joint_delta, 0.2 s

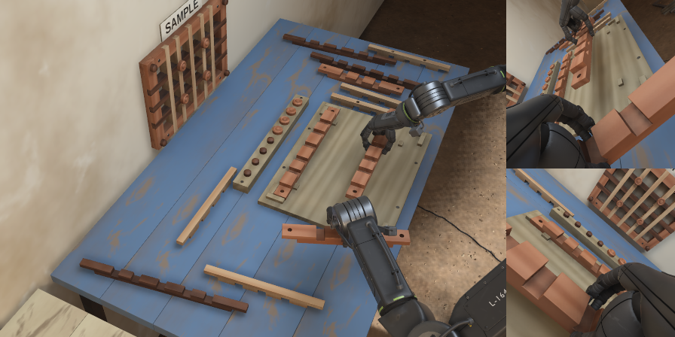R joints 23 52 -49 118 22 -66 59, 468 -198 107, 0 7 -100, 100 0 0, 30, tips 13 17 104, 20 59 105, 5 60 105, -8 35 47, -18 35 43. L joints 28 43 -49 109 62 -60 -21, 443 110 107, 0 0 -100, -41 91 0, 30, tips 12 -18 104, 20 -60 105, 6 -61 105, -9 -36 47, -18 -35 43. Torso joints 841. Base. Camera 292 913 1102, 30 -64 -71, -90 -44 1

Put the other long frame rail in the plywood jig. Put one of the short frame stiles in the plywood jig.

R501499500498501500499485t501512498i499494499m500495498r500500500l500499501 L501499500498501500499485t502489497i499506499m499505499r500501500l500500500 B500500500
